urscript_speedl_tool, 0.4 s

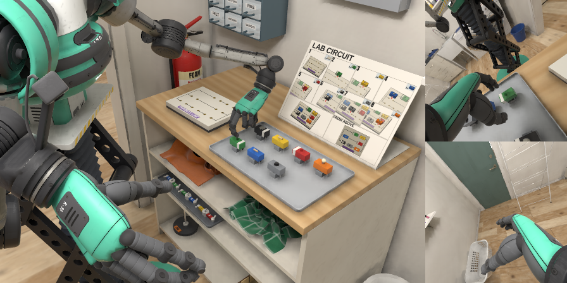R -50 342 337, 76 51 41, 34 23 -91, 96, tips 15 -12 123, 21 106 124, 4 106 125, -13 107 122, -28 104 102. L 85 680 1091, -1 100 0, 79 1 62, 62, tips 15 -8 124, 24 -85 126, 6 -86 125, -10 -40 66, -22 -39 59. Base. Camera 766, -1 56 83, 100 2 0

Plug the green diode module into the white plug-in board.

speedl(in_tool([0.000, 0.000, 0.000, 0.00, 0.00, 0.00]), a=5) # right
rq_move(0) # right
set_thumb([0.000, 0.000, 0.000]) # right
set_index([0.000, 0.000, 0.000]) # right
set_middle([0.000, 0.000, 0.000]) # right
set_ring([0.000, 0.000, 0.000]) # right
set_little([0.000, 0.000, 0.000]) # right
speedl(in_tool([0.000, 0.002, 0.004, -0.02, 0.00, 0.02]), a=5) # left
rq_move(88) # left
set_thumb([0.000, 0.000, 0.000]) # left
set_index([0.000, 0.000, 0.000]) # left
set_middle([0.000, 0.000, 0.000]) # left
set_ring([0.000, 0.000, 0.000]) # left
set_little([0.000, 0.000, 0.000]) # left
set_base([0.000, 0.000, 0.000])
